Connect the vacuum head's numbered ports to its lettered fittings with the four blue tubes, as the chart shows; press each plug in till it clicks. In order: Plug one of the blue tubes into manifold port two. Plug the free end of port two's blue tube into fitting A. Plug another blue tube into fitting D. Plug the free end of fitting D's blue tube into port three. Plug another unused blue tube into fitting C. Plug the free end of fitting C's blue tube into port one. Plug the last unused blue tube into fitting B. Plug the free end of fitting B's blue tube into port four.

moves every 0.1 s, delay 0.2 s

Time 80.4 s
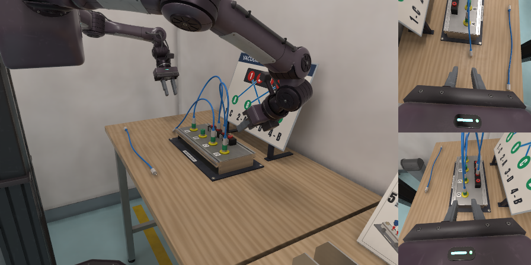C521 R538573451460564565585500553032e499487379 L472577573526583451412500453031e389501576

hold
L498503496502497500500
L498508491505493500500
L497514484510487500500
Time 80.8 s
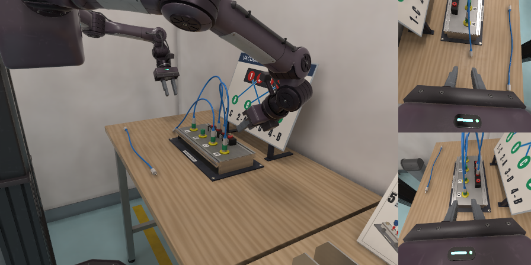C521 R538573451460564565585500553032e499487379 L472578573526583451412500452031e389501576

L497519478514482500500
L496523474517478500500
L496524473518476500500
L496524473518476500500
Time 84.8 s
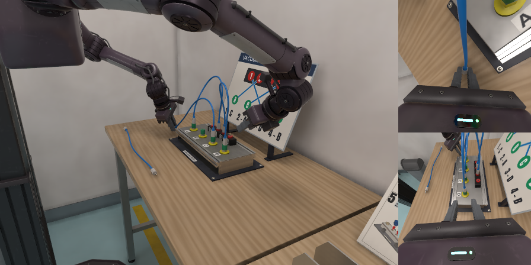C521 R538573451460564565585500553032e499487379 L477609548529589535473542413013e391524563

L504453470495485486500
L508456460495483484500
L513460456494481483500
L520463456493479481500
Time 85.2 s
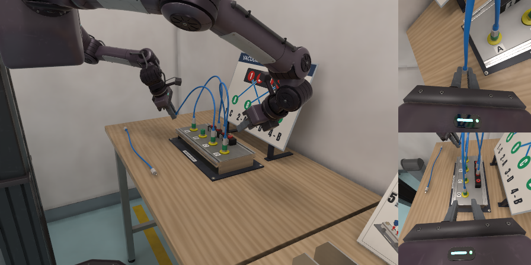C521 R538572451459564565585500553032e499487379 L478590538538586535498539408013e387527562

L532472461493477479500
L544483467492476478500
L553496477492478478500
L555506487493480480500
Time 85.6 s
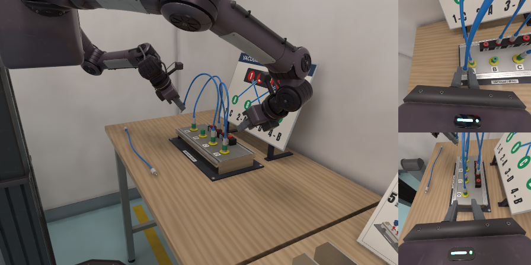C521 R538572451460564565585500553032e499487379 L493576518551575543544521412013e400534550

L548512498494485485500e549472490
L537516503496491490500
L523515508498496494500
L511513509
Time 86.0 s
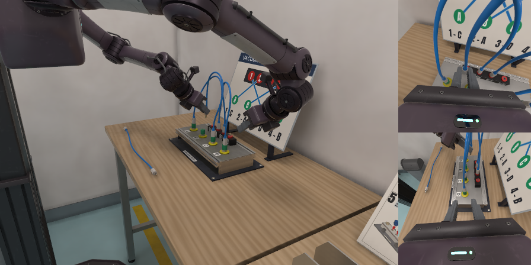C521 R538573451459564565585500553032e499487379 L515582516555566551566502425013e422523547

L504507507
hold
hold
L499500500
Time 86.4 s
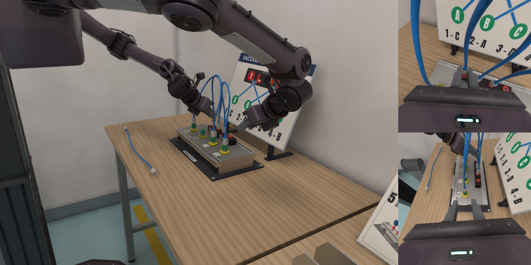C521 R538572451460564565585500553032e499487379 L518585518557565550567500425013e424521547

hold
L499503500
L499506499
L499507499
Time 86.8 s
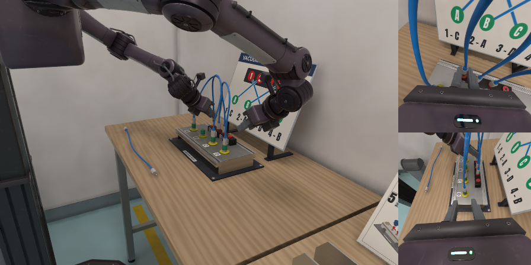C521 R538573451460564565585500553032e499487379 L519586518557565550567500425013e424521547

L499507500
L498507501
L498506501
L499504500
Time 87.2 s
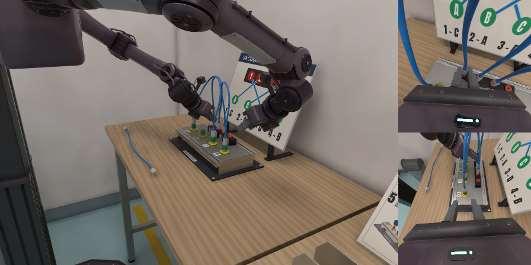C521 R538573451460564565585500553032e499487379 L519589518557565551567500425013e425521546

hold
hold
L499501500
hold
L499504500
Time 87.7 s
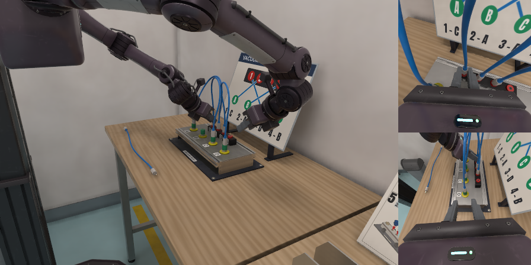C521 R538573451460564565585500553032e499487379 L519590518557565551567500425013e425521545

L499507500
L499509500
L499511500
L499511500
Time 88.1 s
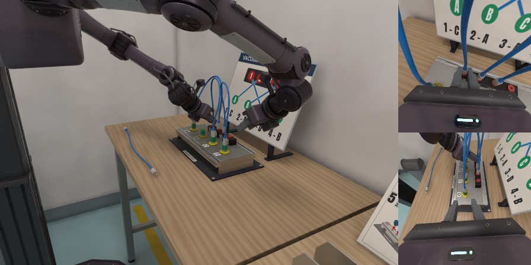C521 R538572451460564565585500553032e499487379 L518591518557564551567500426013e426521545

L499509500
hold
hold
L499505500
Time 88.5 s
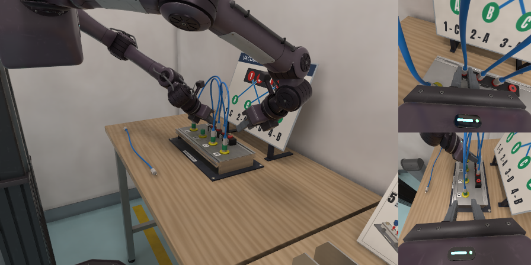C521 R537572451460564565585500553032e500487380 L518592518557564552567500426013e426520544

L499501500
L499499500
L499498500499500500500
hold
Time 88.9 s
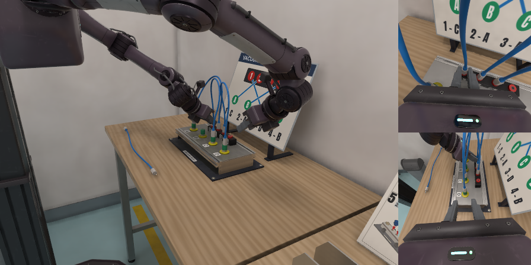C521 R538573451459564565585500553032e500487380 L519592518556565551567500426013e426521544

hold
hold
hold
L499498499500500500514
hold
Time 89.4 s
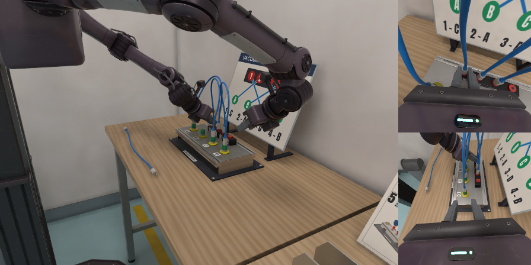C521 R538573451460564565585500553032e499487379 L519592518556565551567500426013e425521545

hold
hold
hold
hold
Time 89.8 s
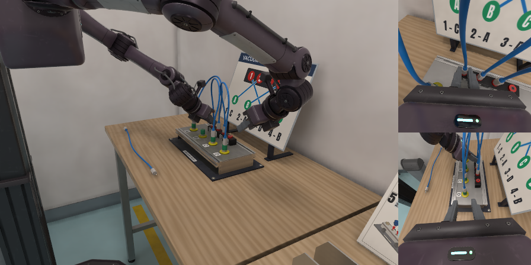C521 R538573451460564565585500553032e499487379 L519592518556566551567500426016e425521544

hold
hold
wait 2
L498499502
hold
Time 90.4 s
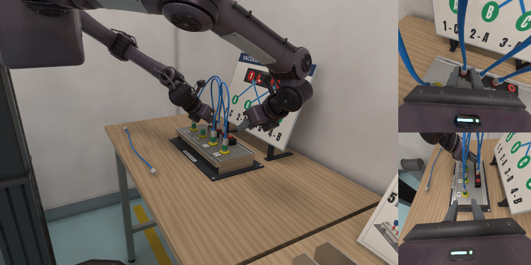C521 R538573451460564565585500553032e499487379 L519592518556565551567500426027e426521544

hold
hold
R498502498496501498500 L494494496500501501500
R498506495491501496500 L487487491501502503500
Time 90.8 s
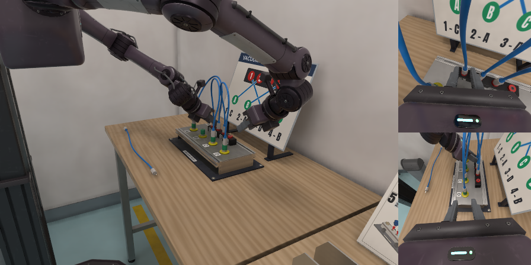C521 R538573451460564565585500553032e499487379 L519592518556565551567500426027e425521545

R497510491485502492500 L473481488502506508500
R497514487480504489500 L461477488503510514500
R497514485478504489500e501488500 L456481499504513519500
R497513485479504490500 L456490512505516523500
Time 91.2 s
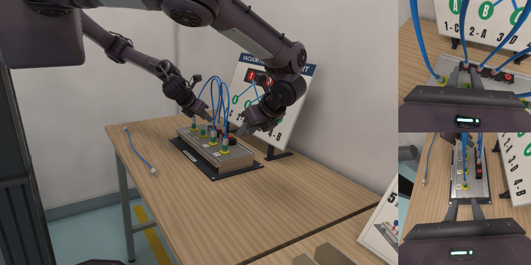C521 R538578447470580551587501549032e498484376 L508584513552571547559510420027e417527547

R498513486479504490500 L456496519506517525505
R499514485478504489500 L455498521506518526500e454542453
R499514484478504489500 L452499523507518527500e457535444
R497513483477504489500 L447502526507520530500e465525440
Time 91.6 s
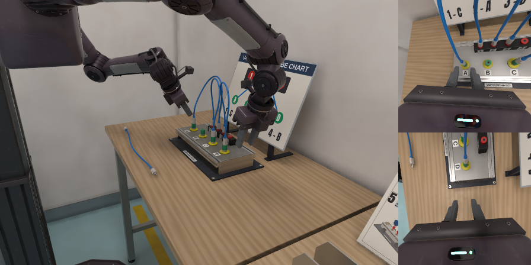C521 R537584440487596523590502543032e499480377 L489581519535584541528532410027e396546534

R497511483478504489500 L454504521506516526500e478514453
R498506491486502493500 L475503511503508514500
R499502498 L493501504
L499500500
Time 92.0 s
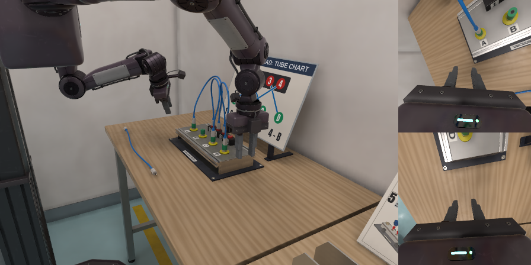C521 R537589434501600496592500539032e501479383 L472582527516590541496542410032e385553516

hold
hold
hold
hold
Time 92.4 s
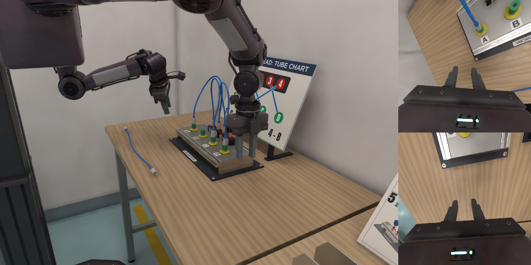C521 R537589434502600494592501538032e502479385 L472582527514590542495543410032e385553514

hold
hold
hold
hold
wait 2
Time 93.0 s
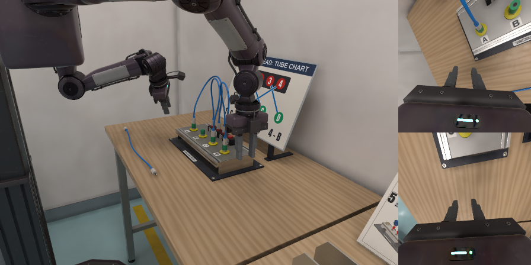C521 R537589434502600494592501539032e502479385 L472582527514590542495543410032e385553514

L499499500
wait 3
L494503503501504497500
L491506505501507494500
L490507506500507493500
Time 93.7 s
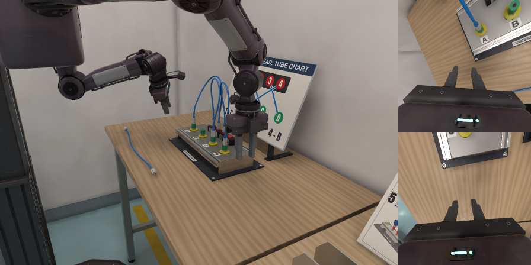C521 R537589434502600494592501538032e502479385 L472582527515590542494543410032e385553514

L491506505500506494500e489492530
L492505504500506495500e494489533
L494504502500507496500e497483543
L496503501500507495500e503472556
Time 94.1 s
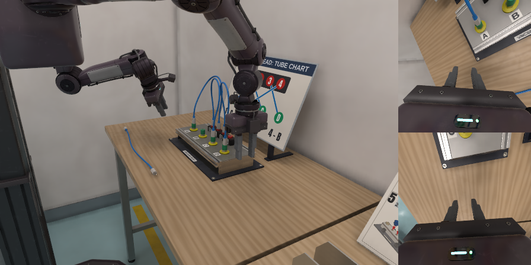C521 R537589434502600494592501539032e502479385 L468585529528587541489545411032e378551527

L493504502500506495500
L492505503500506496500
L488507506500507497500
L482510509500509498500
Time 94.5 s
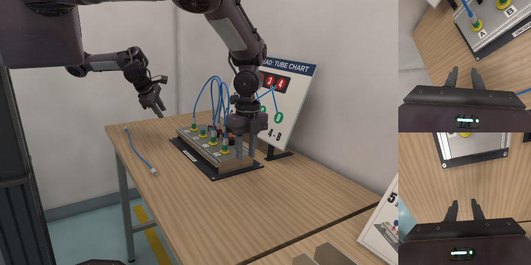C521 R537589434502600494592501538032e502479385 L466587530538584538483547413032e377538551

L479511510500512500500e490444536
L478511511500513500500e483455523
L478511510500514500500
L473513514501517505500
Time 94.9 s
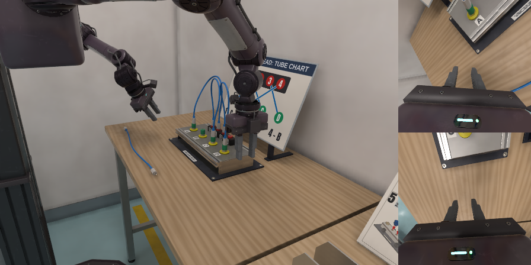C521 R537589434502600494592501539032e502479385 L458591534545583533472548417032e377513572

L461517520503521516500
L454519522506522525500
L457515521508518528500e512498502
L463510520510513528500e531506501
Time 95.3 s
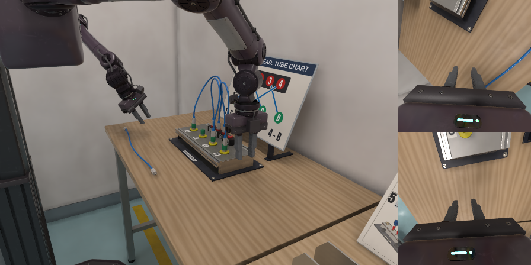C521 R537589434502600494592501538032e502479385 L444598541538590523442543430032e367500576

L469506519513509528500e551514497
L473503516514507527500e561515493
L480499513513505523500e565505490
L484498510512504519500e574488486
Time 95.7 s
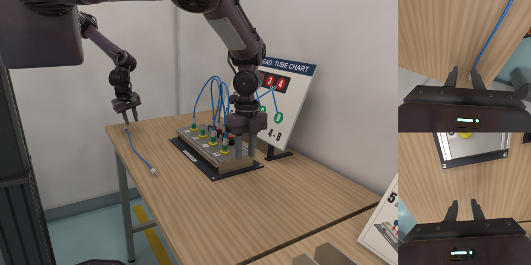C521 R537589434502600494592501539032e502479385 L428603549504594533417521449032e378501577

L486498510512503517500e574480482
L489497510510502513500e557484480
L493497507507502509500e537491483
Le519496490
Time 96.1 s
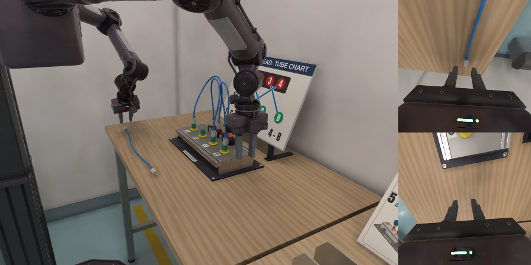C521 R537589434502600494592501538032e502479385 L420603554480586548410504456032e406498572

hold
hold
hold
hold
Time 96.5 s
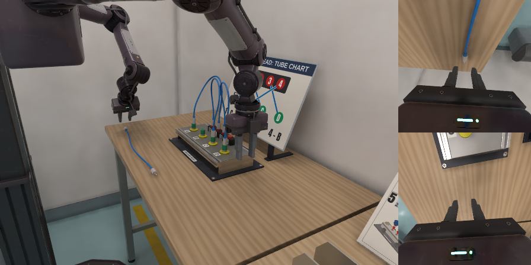C521 R537589434502600494592501539032e502479385 L419602555476582552410501457032e415495568

hold
hold
L500500499
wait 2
R492499498500503500500 L498506502500500501500e505501496
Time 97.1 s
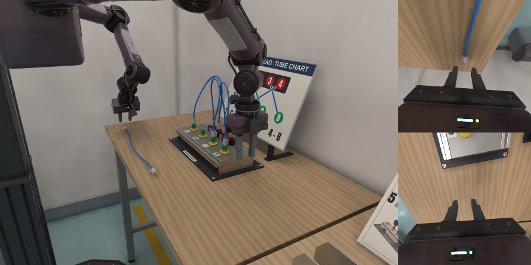C521 R537589434502600494592501538032e502479385 L420602555476582552410501457032e416495567

R483500496499506499500 L497514504e506504495
R469501493498511499500 L497519505
R457500490497516499500 L496521505500500500500
R452500489497518499500e495501486 L497518505
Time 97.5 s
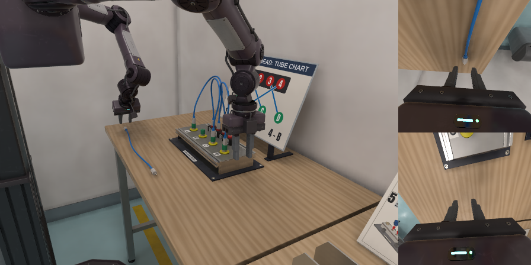C521 R532589433502600493595500532032e501480381 L419607556475582552410500457032e417497566

R454501490497517499500e496501489 L497513503500500500468
R466501492498513500500e497504493 L499507501
R479501495499508500500e499502499 L499502500
R490500498499504500500e501500502
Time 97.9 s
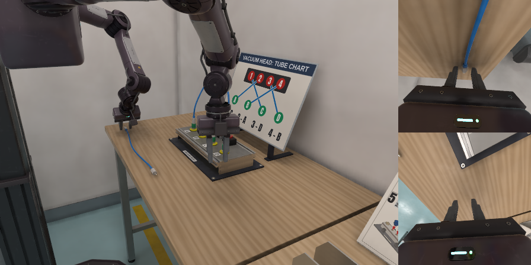C521 R515590428502599489600499509032e499480376 L418614558475582552410499457032e417501565

hold
hold
hold
hold
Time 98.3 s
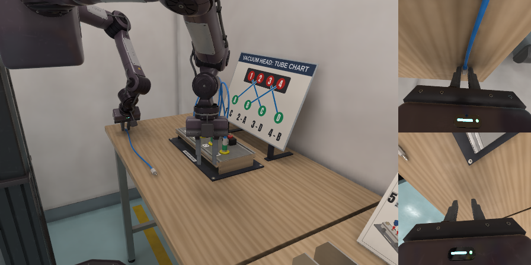C521 R509590427501599488600499501032e498481375 L418614558475582552410499457015e417501565

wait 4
R500500499
hold
hold
hold
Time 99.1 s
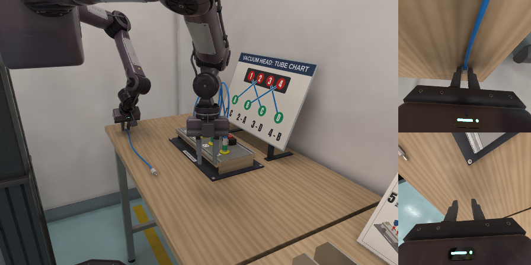C521 R509590427501599487600500502032e498481375 L418614558475582552410499457014e417501565

L499491500499499498500
L501481499497498496500
L509470494492497491500
L521462486486497486500
L535467476481499484500
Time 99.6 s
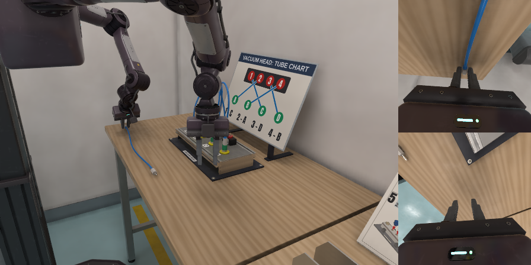C521 R510590427501599487600500502032e498481375 L419610558477584550410501456014e414497568

L547475469478501482500e459484515
L554479466477500480500
L556480465477499480500
L556481464478496479500
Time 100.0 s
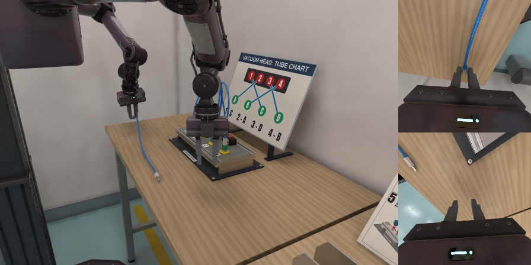C521 R509590427501599487600500502032e498481374 L434596548498597525413510452014e397485577

L555482463478492479500
L555484463478487479500e495509500
L555485463478482479500e503512498
L553487464479477480500e509517497
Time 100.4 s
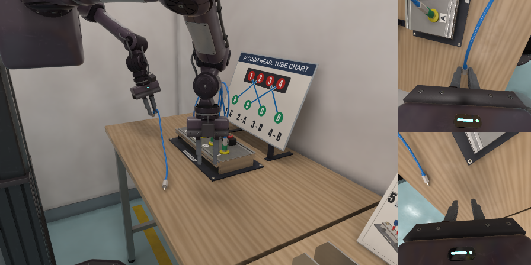C521 R509590427501599487600500502032e498481375 L459588533528596494421520442014e388485579

L552490466479474481500e514525494
L551491467479473481500e520530490
L548493469481474483500
L543501475484479486500
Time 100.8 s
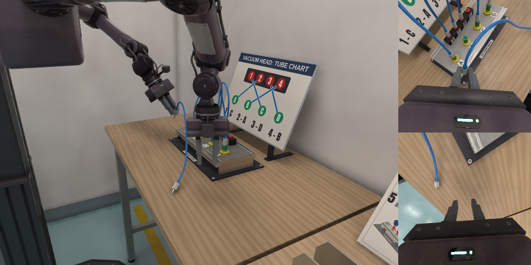C521 R509590427501599487600500502032e498481375 L483582518560578482451517414014e391493577

L537509481488484490500
L525514488494491495500
L515514494498497498500
L506510498
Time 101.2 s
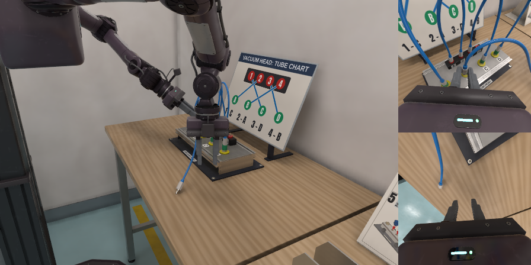C521 R509590427501599488600500502032e498481375 L503582508579560488484502401014e402506570

hold
hold
hold
hold
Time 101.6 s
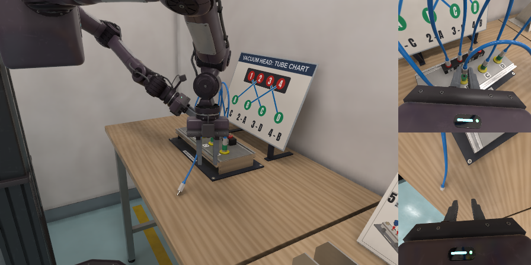C521 R509590427501599488600500502032e498481375 L508586506581558489486500401014e406510567

hold
hold
hold
hold
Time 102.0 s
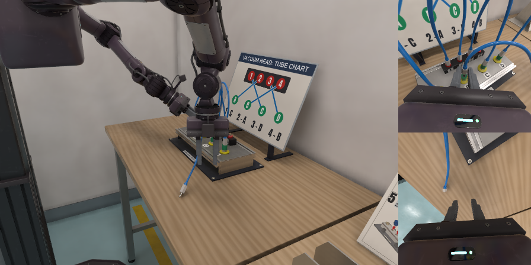C521 R510590427501599488600500502032e498481375 L508586506581558489486500401014e406510567

hold
hold
hold
L499502500
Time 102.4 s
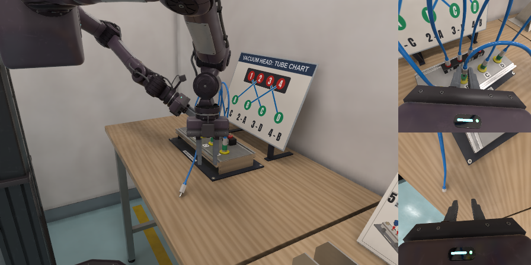C521 R509590427501599488600500502032e498481375 L508586506581558489486500401014e406510567

L499505499
L498507499e505501497
L498507500
L499506500
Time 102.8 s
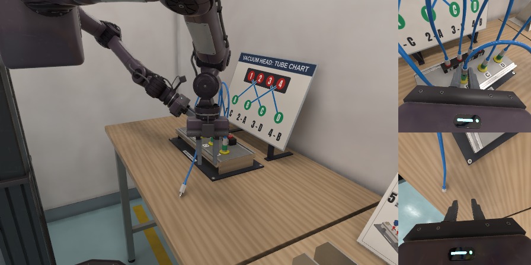C521 R509590427501599488600500502032e498481375 L508587506581558489486500401014e406511567

L499506500
hold
hold
hold
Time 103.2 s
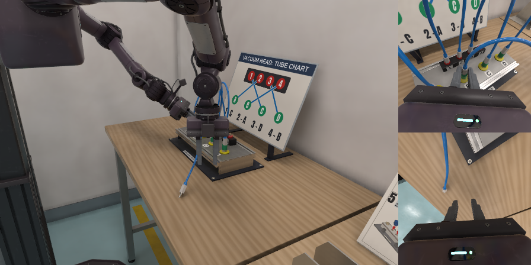C521 R509590427501599488600500502032e498481375 L508590506581558489486500401014e407512566

hold
hold
hold
L499505500
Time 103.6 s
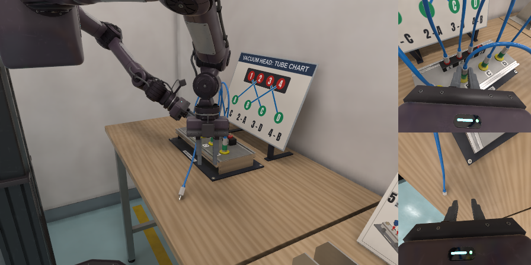C521 R509590427501599488600500502032e498481375 L508590506581558489486500401014e407512566

L499509500
L499509500
L499510500
L499511500
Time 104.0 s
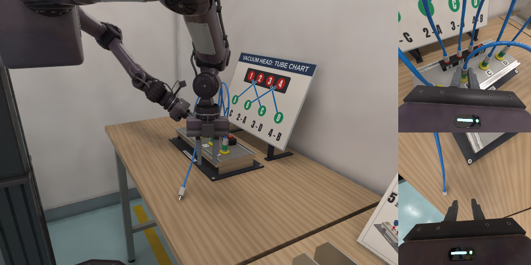C521 R509590427501599488600499502032e498481375 L508591506581557489487500401014e407513565

L499510500
L499508500
hold
L499504500
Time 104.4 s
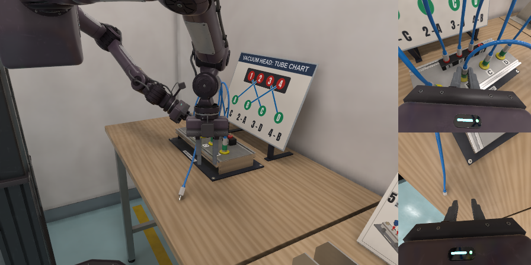C521 R509590427501599488600499502032e498481375 L508592506582557489487500401014e407514564

L499500500
L499499500
L499497500
hold
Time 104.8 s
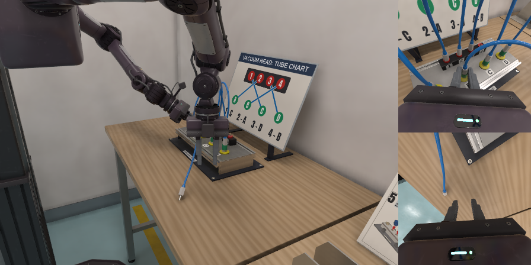C521 R510590427501599487600500502032e498481375 L508592506581558489486500401014e407513565

hold
hold
hold
hold
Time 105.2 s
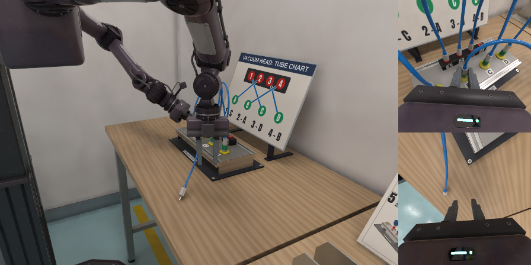C521 R510590427501599488600500502032e498481374 L508592506580558489486500401014e407513565

L499497500500500499514
L499497500500500499512
hold
hold
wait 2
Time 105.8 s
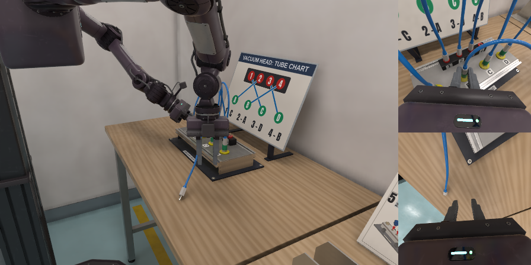C521 R510590427501599488600500502032e498481374 L508592506580558489486500401017e407513565

L498501500
hold
hold
hold
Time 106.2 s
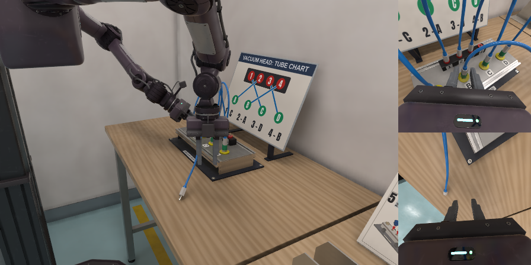C521 R509590427501599488600500502032e498481375 L508592506581558489486500401026e407513565

hold
hold
L498499501
L497499501
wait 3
